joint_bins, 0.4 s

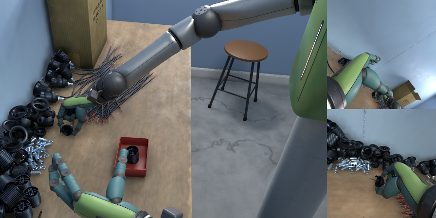R joints 66 3 -107 41 32 -22 98, 727 34 18, 16 36 -92, 99 -8 14, 16, tips 15 24 124, 15 67 125, 6 43 71, -10 40 63, -21 39 57. L joints -30 62 4 110 44 28 104, 473 353 290, 50 -85 17, -85 -52 -8, 96, tips 15 12 123, 21 -106 124, 4 -106 125, -13 -107 122, -28 -104 102. Camera 270 709 714, 17 -77 -61, -96 -26 6

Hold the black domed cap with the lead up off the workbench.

129 121 131 127 129 121 127 3 128 121 130 127 135 131 128 128 124 128 128 124 128 128 125 128 128 128 128 128 128 128 255 128 128 128 128 128 128 128 128 128 128 128 128 128 128 128
